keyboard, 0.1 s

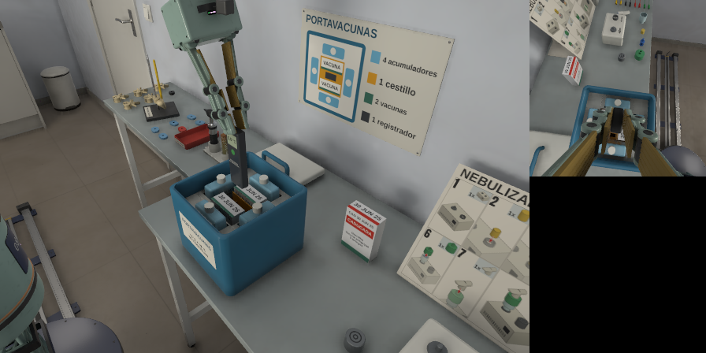R -69 334 649, 26 92 -29, -77 1 -64, 20. Camera 712, -1 59 80, 100 2 0

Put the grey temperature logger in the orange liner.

> a1 x5
